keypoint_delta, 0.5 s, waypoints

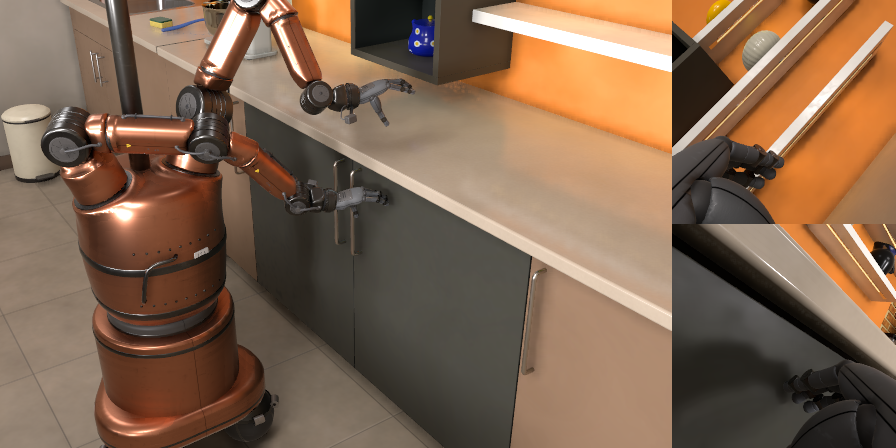R 77 917 1872, 61 69 39, 78 -60 -17, 81, tips 13 -10 103, 18 89 104, 3 90 105, -11 90 102. L 145 620 1827, 70 67 25, -62 75 -23, 81, tips 13 11 103, 17 -89 104, 3 -90 105, -11 -90 102. Camera 1685, -1 46 89, 100 2 0

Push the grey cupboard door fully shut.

R437481442t500500500i500500500 L500500499499501501500501500t500500500i500500500m500500500r500500501
